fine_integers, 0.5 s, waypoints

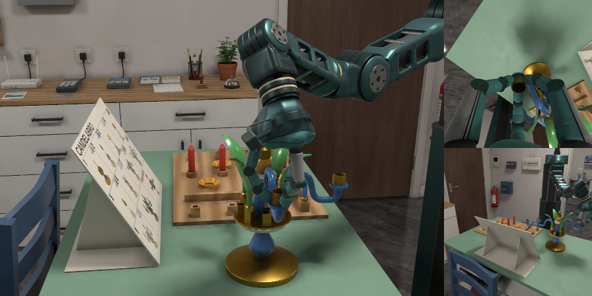R 671 107 230, -2 -4 -100, -18 -98 4, 19, tips 0 -17 151, 16 9 151, -15 9 152. Base. Camera 1169 686 571, -52 -79 -32, -83 56 -1
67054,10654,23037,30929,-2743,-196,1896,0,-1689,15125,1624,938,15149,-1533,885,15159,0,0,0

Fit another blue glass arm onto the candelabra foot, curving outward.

66976,10576,22523,30910,-2729,-208,440,0,566,13872,-1379,-264,13243,1768,-515,12758,0,0,0
